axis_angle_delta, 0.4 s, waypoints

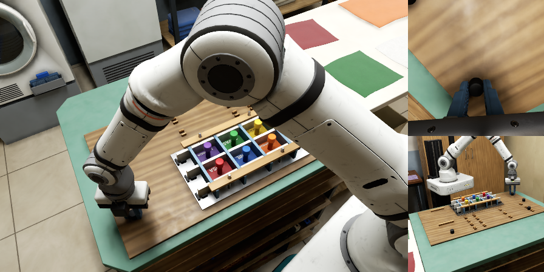R 509 318 27, 0 0 -100, -67 -74 -1, 20. Base. Camera 119 373 719, 51 -39 -77, -65 -76 -5

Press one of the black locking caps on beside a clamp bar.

position: -0.2 -0.3 6.7; gripper: 1.0
base: 0.0 0.0 0.0
